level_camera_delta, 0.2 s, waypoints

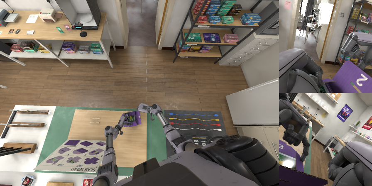R -12 948 153, -39 91 11, -88 -41 24, 8, tips 16 18 108, 22 42 64, 5 40 64, -11 38 59, -27 36 54. L -84 962 65, 78 60 18, 11 16 -98, 27, tips 15 1 124, 22 -42 64, 5 -40 64, -15 -99 121, -27 -36 54. Base. Camera 1026, 0 94 33, 100 0 0

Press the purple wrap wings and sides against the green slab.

R494500499500500500499t499500500i500500500m500500500r500499501l500499500 L498506499504500500500t500500500i500500500m500500500r500500501l500500500 B500500500
